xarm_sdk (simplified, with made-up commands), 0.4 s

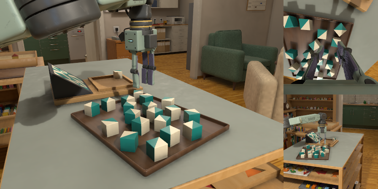R 740 57 92, 1 0 -100, 92 38 1, 40. Base. Camera 472 -538 272, 38 86 -33, 91 -41 -2
arm.set_servo_cartesian([740.4, 57.3, 92.4, 179.7, 0.2, 112.5])
arm.set_gripper_position(280)
base.move(0.0, 0.0, 0.0)

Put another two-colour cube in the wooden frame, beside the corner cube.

arm.set_servo_cartesian([735.8, 3.1, 71.7, 179.8, 0.1, 98.6])
base.move(-0.1, -0.1, 0.0)
